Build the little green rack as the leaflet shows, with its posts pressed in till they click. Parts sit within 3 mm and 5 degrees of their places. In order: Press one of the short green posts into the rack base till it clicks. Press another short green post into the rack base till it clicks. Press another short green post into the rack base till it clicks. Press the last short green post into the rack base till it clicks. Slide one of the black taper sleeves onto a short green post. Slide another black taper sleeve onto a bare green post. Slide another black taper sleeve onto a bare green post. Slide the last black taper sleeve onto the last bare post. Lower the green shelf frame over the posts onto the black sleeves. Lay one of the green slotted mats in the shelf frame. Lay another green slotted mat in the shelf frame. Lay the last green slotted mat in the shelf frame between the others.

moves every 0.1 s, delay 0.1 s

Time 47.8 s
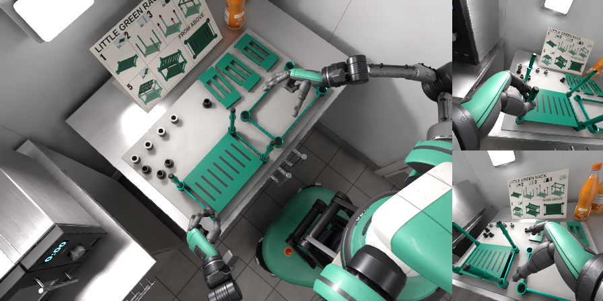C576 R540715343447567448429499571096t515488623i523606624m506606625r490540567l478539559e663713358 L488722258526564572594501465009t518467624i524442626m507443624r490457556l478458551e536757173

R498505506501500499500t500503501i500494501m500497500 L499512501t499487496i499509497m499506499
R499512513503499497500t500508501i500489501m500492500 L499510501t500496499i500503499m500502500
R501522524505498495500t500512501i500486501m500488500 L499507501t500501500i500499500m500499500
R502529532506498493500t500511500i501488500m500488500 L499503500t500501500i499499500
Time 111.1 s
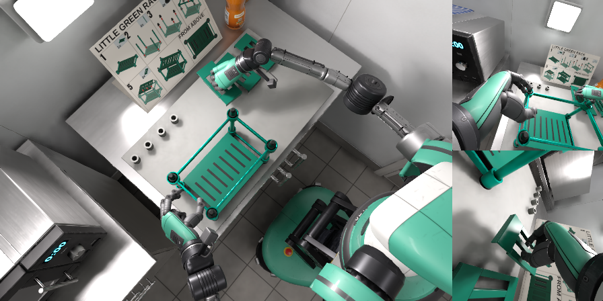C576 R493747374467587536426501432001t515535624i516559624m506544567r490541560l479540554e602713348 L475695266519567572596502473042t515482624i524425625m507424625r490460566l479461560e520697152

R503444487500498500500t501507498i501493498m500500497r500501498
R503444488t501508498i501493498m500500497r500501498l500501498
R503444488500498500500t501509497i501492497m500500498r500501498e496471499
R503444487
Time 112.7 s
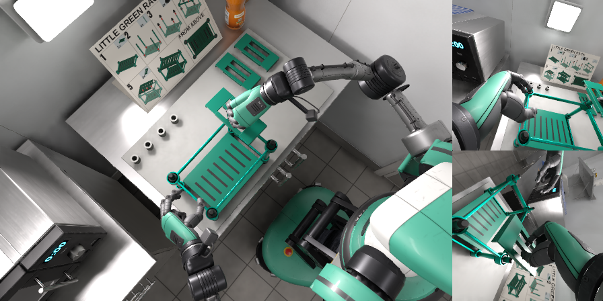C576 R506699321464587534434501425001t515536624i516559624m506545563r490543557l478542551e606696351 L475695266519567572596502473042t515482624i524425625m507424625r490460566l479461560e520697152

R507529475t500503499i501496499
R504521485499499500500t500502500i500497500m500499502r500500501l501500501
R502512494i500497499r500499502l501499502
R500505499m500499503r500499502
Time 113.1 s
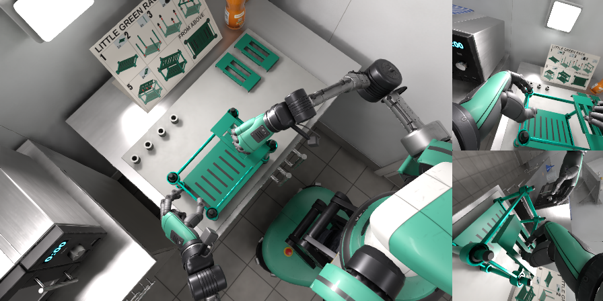C576 R509711310464587533435501424002t515535624i516559625m506545563r490543556l478542551e607702352 L475695266519567572596502473042t515482624i524425625m507424625r490460566l479461560e520697152

Rt501505499i501496499r500499502
hold
hold
hold
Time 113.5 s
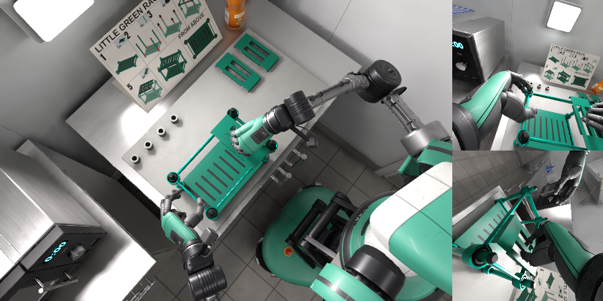C576 R509712310464588532435501424001t515536624i516559625m507544566r490541559l479541553e607703352 L475695266519567572596502473042t515482624i524425625m507424625r490460566l479461560e520697152

R500499500500500499500
R499499501499501498500
R498499501497501497500
R497500501497501497500
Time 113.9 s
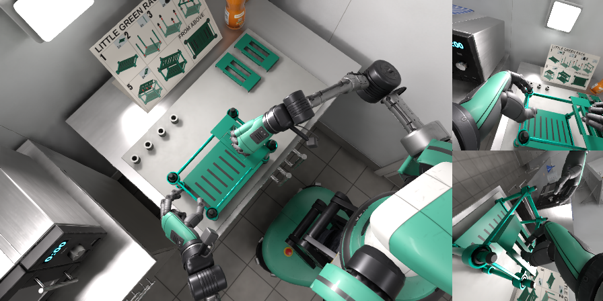C576 R509712310465588532435502424001t515536624i516559625m507544566r490541559l479541553e606703352 L475695266519567572596502473042t515482624i524425625m507424625r490460566l479461560e520697152

R498502501498501498500
R500504501498500498500
R501505501
R501505500
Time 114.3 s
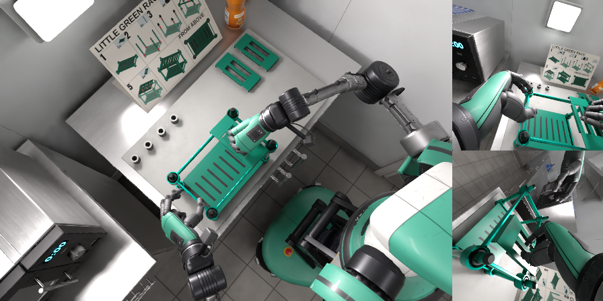C576 R508713310469591529434501425001t515536624i516559625m507544566r490541559l479541553e605703351 L475695266519567572596502473042t515482624i524425625m507424625r490460566l479461560e520697152

R501505499
R501505499
R501505499501500501500
R501506499502500502500
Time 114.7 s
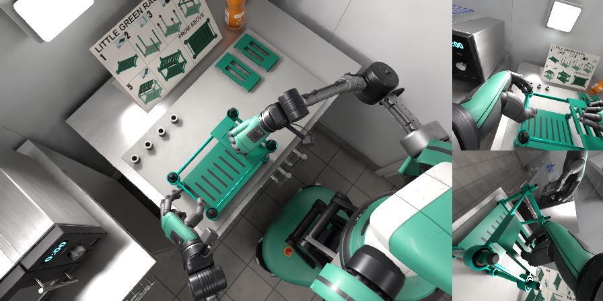C576 R509715310469591528434501425001t515536624i516559625m507544566r490541559l479541553e606704351 L475695266519567572596502473042t515482624i524425625m507424625r490460566l479461560e520697152

R501506499502500503500t500503499i501494498m500500501l500500501
R502505500503500503500
R502503501503500503500
R501502501t500505499i500496499
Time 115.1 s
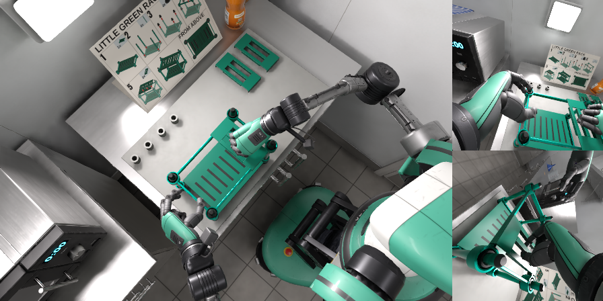C576 R509718310466589531434501425001t515535624i517559625m507544567r490541559l478541554e607706352 L475695266519567572596502473042t515482624i524425625m507424625r490460566l479461560e520697152

R501501501
hold
hold
R500499500t500503499
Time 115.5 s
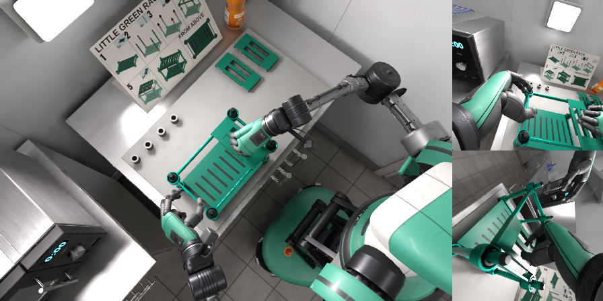C576 R509718311465588532434501425001t515536624i516559625m507544567r490541559l478541554e608706352 L475695266519567572596502473042t515482624i524425625m507424625r490460566l479461560e520697152

Rt500501500i500498500
R500497500t500499500i500501500
R500495500t500499500i500501500e500494501
R500491500i500501500
R501488500
R501486499t500499500
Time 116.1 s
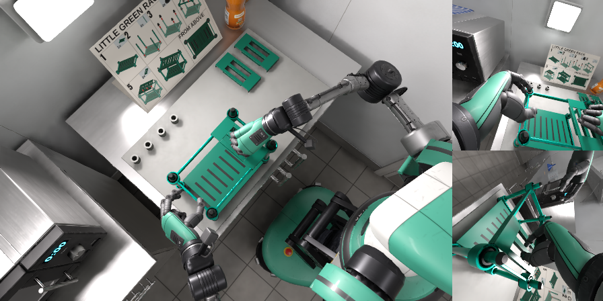C576 R509717311465588532434501425003t515534625i516560625m507544567r490541559l478541554e608705353 L475696266519567572596502473042t515482624i524425625m507424625r490460566l479461560e520698152

R500487500m500500502r500500502l500499502
R500491500m500501503l500499504
Rt500499500m500501504
Rm500500502r500500502l501499503
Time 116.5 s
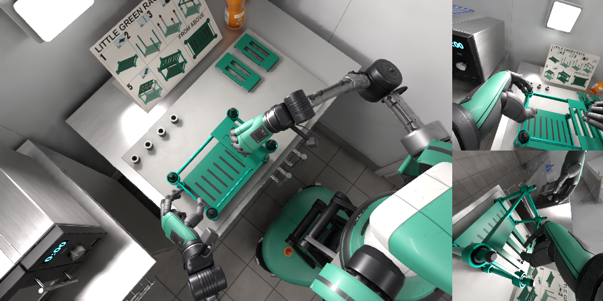C576 R509711311464588532434501425004t515533625i516561625m507544569r490541561l478540556e607702352 L475695266519567572596502473042t515482624i524425625m507424625r490460566l479461560e520698152

Rm500500502l501500502
R501500501m500500502r500500502
R504498505r500500502l500500501 L497500496
R508497512t500498500i499503500 L493500492
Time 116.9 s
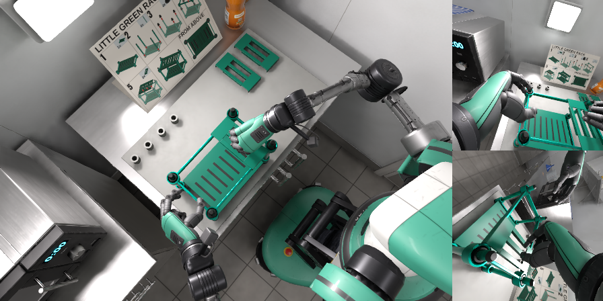C576 R509711311465588532434501425005t515533625i516561625m507545572r490541564l479539559e607702352 L475695266519567572596502473042t515482624i524425625m507424625r490460566l479461560e520698152

R516497525t500497500m500499501r500499502 L487499484
R523499536 L481499478
R524503543 L478499475
R520508545m500500501 L479499476
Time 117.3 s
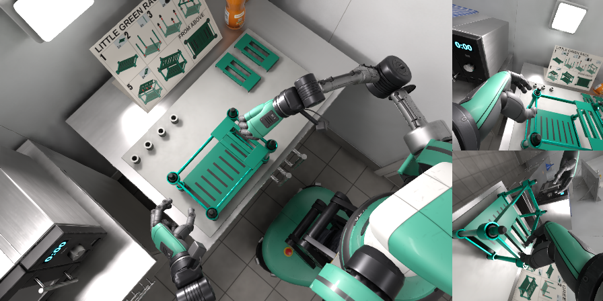C576 R517711323464588532434501425008t515530625i515563625m507544574r490540566l478539560e615704356 L468695258519567572596502474042t515482624i524425625m507424625r490460566l479461560e525691148

R510516546 L483500481
R501525546e519509504 L489500487
R495530546500500500500 L494500494
R493532546
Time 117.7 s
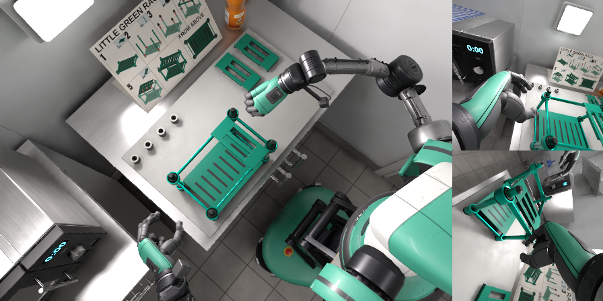C576 R520719342464588532434501425009t515530625i515563626m507544575r490540566l479539560e625708359 L462695251518567572596502474042t515482624i524425625m507424625r490460566l479461560e528688146

R493533545
R493533545501500501500
R492532545
R492532545
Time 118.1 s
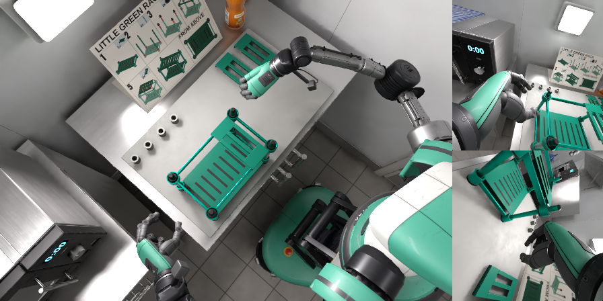C576 R516733362464588532435500424009t515530625i515563626m507544575r490540566l479539560e627713359 L462695251518567572596502474042t515482624i524425625m507424625r490460566l479461560e528688146

R492532545
R492532545
R492531543
R493528539
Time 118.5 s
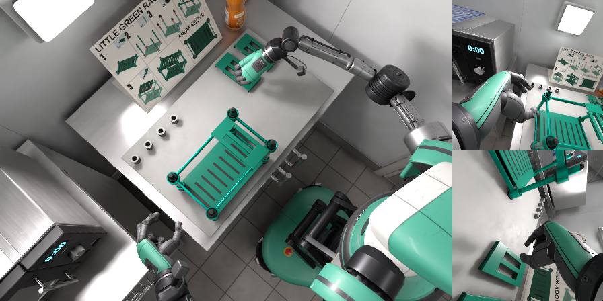C576 R513747381464588532435500424009t515530625i515563626m507544575r490540566l479539560e621717356 L462695251518567572597502474042t515482624i524425625m507424625r490460566l479461560e528688146

R495521530
R496513519
R498506509
hold
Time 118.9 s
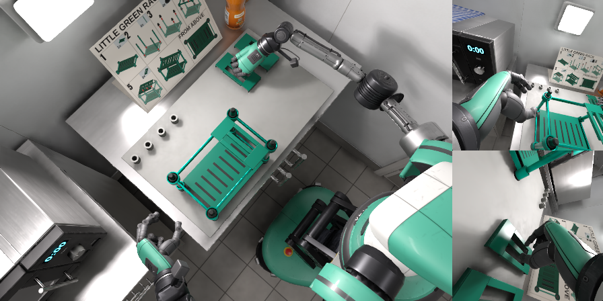C576 R511755392464588532435500424009t515530625i515563626m507544575r490540566l479539560e612717353 L462695251518567572597502474042t515482624i524425625m507424625r490460566l479461560e528688146

hold
hold
R499501501501499500500t500501500i500499500
R499504501t501506499i501495499m500500499l500500499
R498507501500499500500t500502500i500498500m499500500l501500500
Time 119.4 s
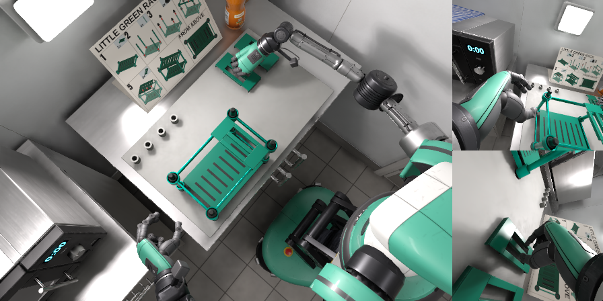C576 R511756392463587532435501424009t515530625i515563626m507544575r490540566l479539560e611717352 L462695251518567572596502474042t515482624i524425625m507424625r490460566l479461560e528688146

R499510501t500504499i500496499m500500499
R499509500t500499500i500501500m500499500
R499509500t500501500i500498500
R499506500t500503501i500497501
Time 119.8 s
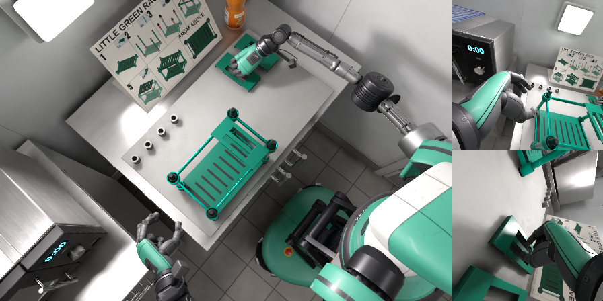C576 R510759392463587532436501423003t515534624i516559625m506544574r490540566l479539560e609718351 L462695251518567572596502474042t515482624i524425625m507424625r490460566l479461560e528688146

R500504500
Rt500501500i500499500
R501501500500499500500t501505498i501495498m500500499r500500499l500500499
Rt502509496i502491496m500500497r500500497l500500497
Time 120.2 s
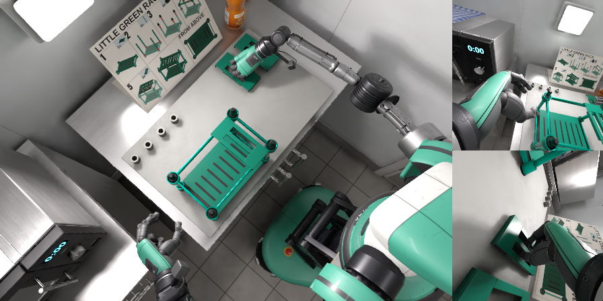C576 R510761392463587532436501423002t515534625i516559626m506543574r490540566l479539560e609718351 L462695251518567572596502474042t515482624i524425625m507424625r490460566l479461560e528688146

Rt502511496i502489496
Rm500500497r500500497l501500497
R500495500t501511497m500500497r500500497l501500497
R500489499m500500497r500500497
